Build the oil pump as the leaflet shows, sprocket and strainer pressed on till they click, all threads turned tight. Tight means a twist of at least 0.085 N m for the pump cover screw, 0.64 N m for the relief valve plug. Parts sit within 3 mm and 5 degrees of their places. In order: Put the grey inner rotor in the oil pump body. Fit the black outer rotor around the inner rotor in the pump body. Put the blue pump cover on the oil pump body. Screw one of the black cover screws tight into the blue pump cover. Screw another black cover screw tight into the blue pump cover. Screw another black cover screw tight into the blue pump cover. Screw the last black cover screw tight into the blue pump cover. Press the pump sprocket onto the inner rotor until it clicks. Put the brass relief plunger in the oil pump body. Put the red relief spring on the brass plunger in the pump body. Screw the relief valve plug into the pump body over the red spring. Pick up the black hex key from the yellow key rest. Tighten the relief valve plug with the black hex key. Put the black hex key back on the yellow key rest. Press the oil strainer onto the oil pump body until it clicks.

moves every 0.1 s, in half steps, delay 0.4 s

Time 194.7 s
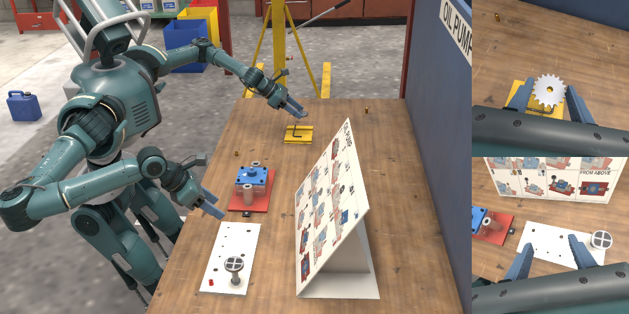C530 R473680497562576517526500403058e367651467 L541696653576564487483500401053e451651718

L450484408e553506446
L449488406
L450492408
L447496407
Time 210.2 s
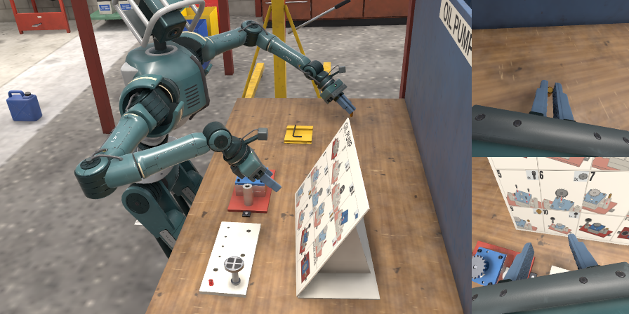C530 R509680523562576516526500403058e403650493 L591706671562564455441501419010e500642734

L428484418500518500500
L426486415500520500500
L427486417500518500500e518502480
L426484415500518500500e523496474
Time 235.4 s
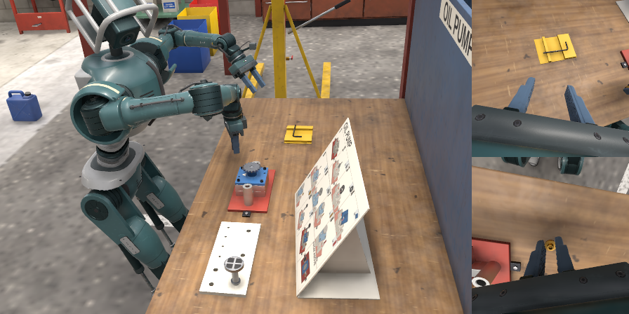C530 R480711622501600500479500598017e466632554 L506684688553576463442500418051e416646752

R502460401498490501500
R506462401500492500500
R508466399500492500500
R511470397498490501500
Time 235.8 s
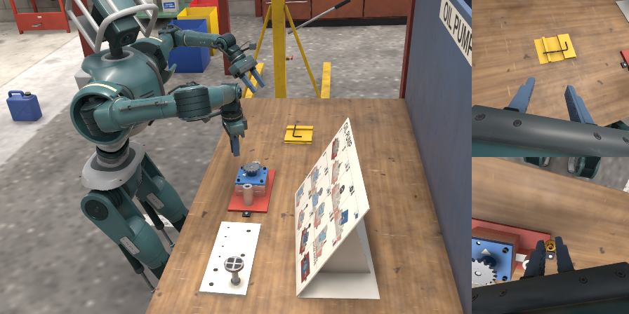C530 R481701600501600501473499596017e460625533 L506684688553576463442500418051e416646752

R517478398498490501500e443498440
R525488400500492500500e448504451
R531504408500492500500e461514462
R533518421500492500500
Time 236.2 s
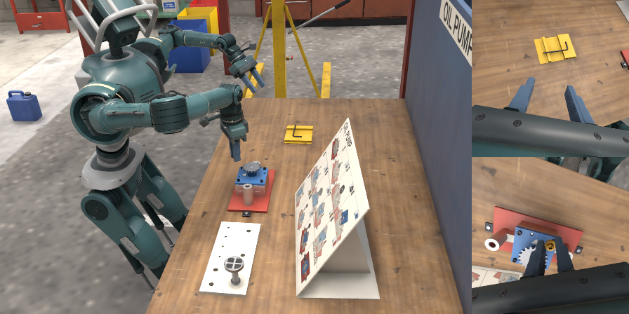C530 R482693578501600501466499594017e448622514 L506684688553576463442500418051e416646752

R523528450
R512530475497498500500
R504518492
hold
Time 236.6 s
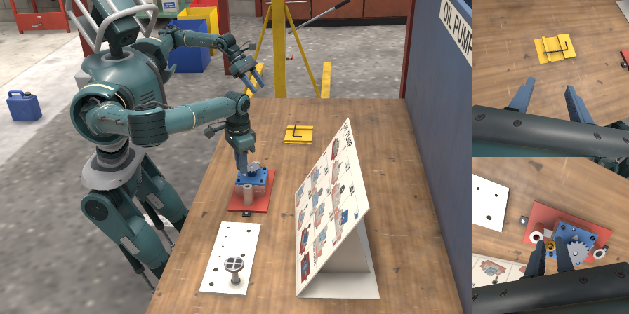C530 R488692557501600502460499592017e437624503 L506684688553576463442500418051e416646752

hold
hold
R501502502
R501506504
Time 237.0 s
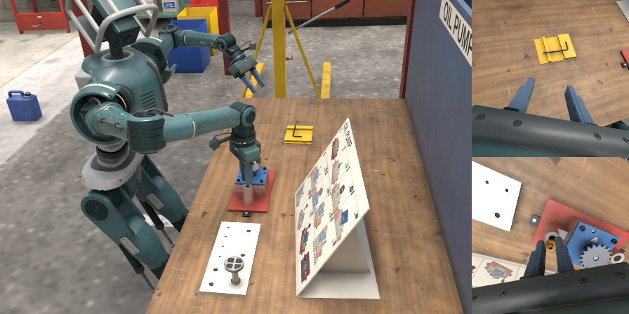C530 R490697552501600501458500591017e435627501 L506684688553576463442500418051e416646752

R499510506
R498510504
R500510503
R500510500
R500508500
R500506500
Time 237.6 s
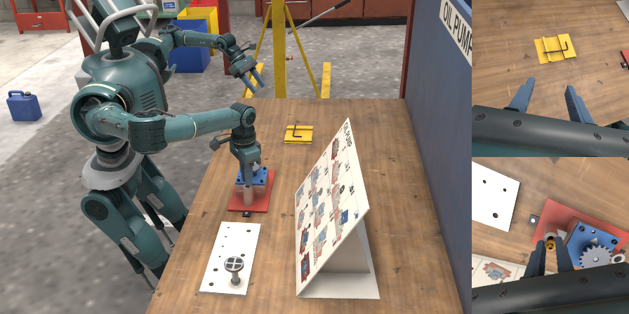C530 R490698552501600501458500591017e436628501 L506684688553576463442500418051e416646752

R500508500
R500512500
R500500500
R503500500
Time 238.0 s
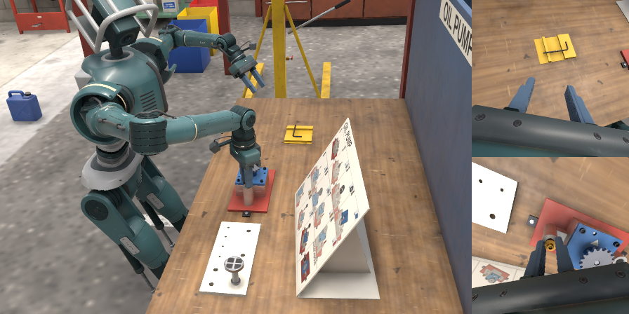C530 R490700553501600501458500591017e436628501 L506684688553576463442500418051e416646752

hold
hold
hold
hold
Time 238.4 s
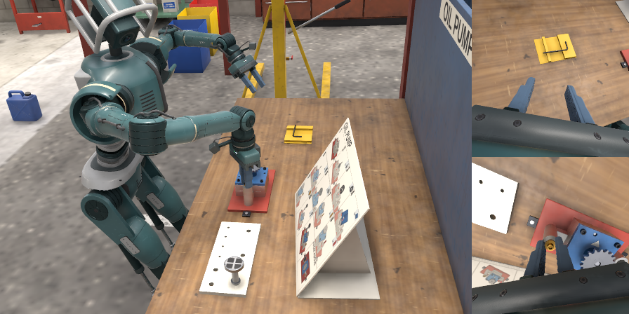C530 R490700552501600500458500591017e436629501 L506684688553576463442500418051e416646752

hold
hold
R501502502
hold
hold
R501504502
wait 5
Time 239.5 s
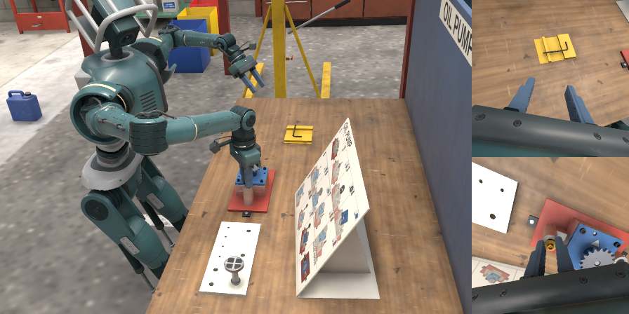C530 R490700552501600501458500591017e436629501 L506684688553576463442500418051e416646752

R500504500
R500502500
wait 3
R502504499
hold
R500504500
R498502501
R500502500
R503500500
hold
R503502500
R502504499
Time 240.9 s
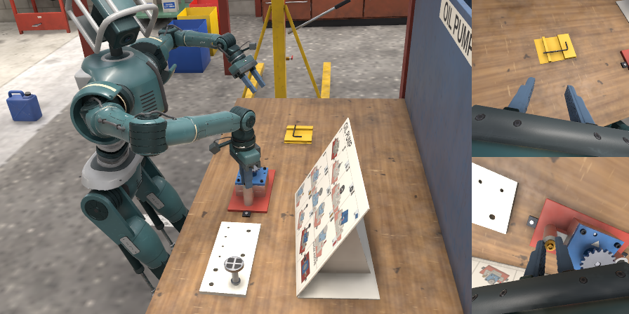C530 R490701552501600501458500591017e436629501 L506684688553576463442500418051e416646752

R502506499
hold
R500506500
R500504500
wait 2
R499502498
hold
R499504498
hold
R500506500
R499506498
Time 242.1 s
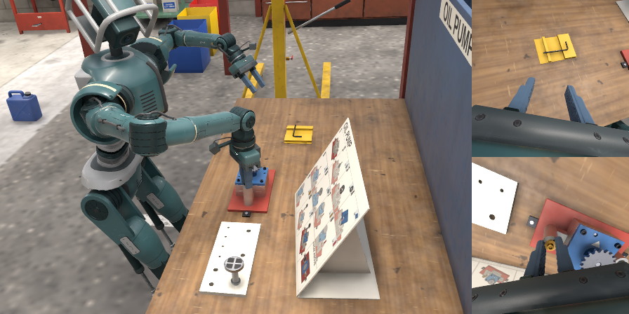C530 R490701552501600501458500591017e436629501 L506684688553576463442500418051e416646752

R499504498
R500504497
R499504498
R496504498
R497504500
R498502501
R498504501
hold
R500504503
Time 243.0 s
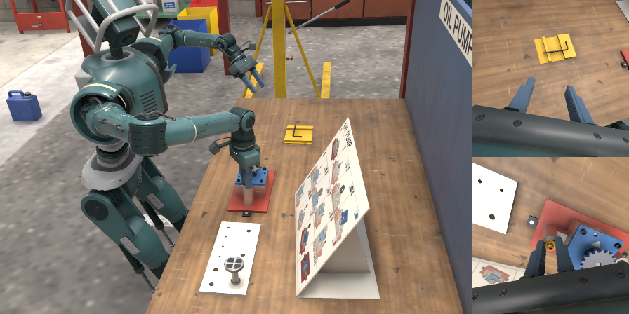C530 R490701552501600501458500591017e436629501 L506684688553576463442500418051e416646752

R501504502
R503504500
R503502500
hold
R503502498
R502502496
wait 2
R499504496
R498504494
R497504495
R496502498
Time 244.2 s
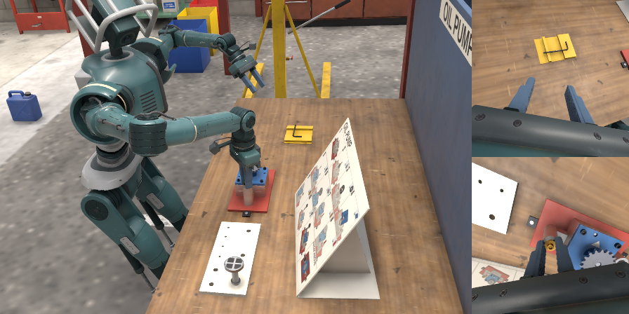C530 R490701552501600501458500591017e436629501 L506684688553576463442500418051e416646752

R500500500500500500500
hold
hold
hold
hold
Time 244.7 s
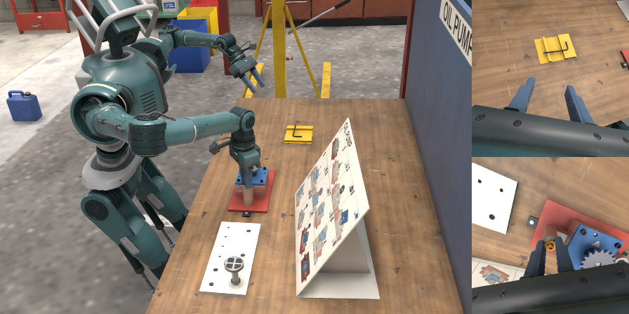C530 R490701552501600501458500591017e436629501 L506684688553576463442500418051e416646752

R499500498500548500500
R499500498501596502500
R499500498501612502500e498490501
R500500497500614500500
R500500497500616500500
R500500497501614502500
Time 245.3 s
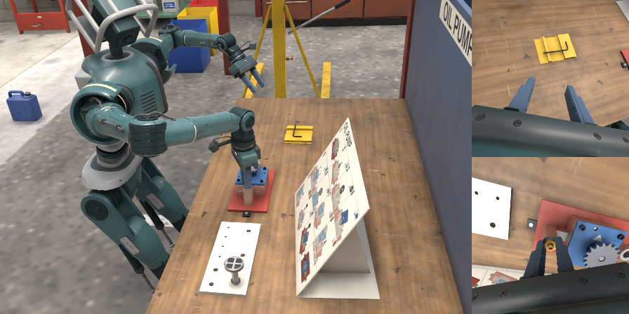C530 R490701552501600501482499598017e436629501 L506684688553576463442500418051e416646752

R499500496501614502500e498490501
R499500496500614500500
R499500496500616500500
R498500494500614500500e498490501
